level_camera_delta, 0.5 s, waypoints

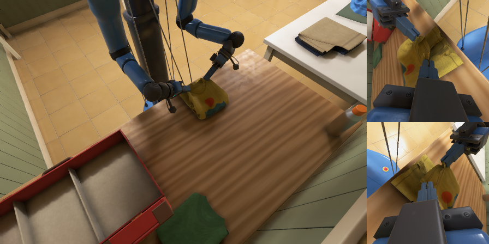R -15 703 611, 62 57 54, 72 -69 -9, 4. L 86 702 684, -63 57 -52, 3 69 72, 3. Base. Camera 1574, -4 86 52, 100 5 0

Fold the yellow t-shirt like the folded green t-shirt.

R480530526493485493498 L480530524493515494499 B500500500
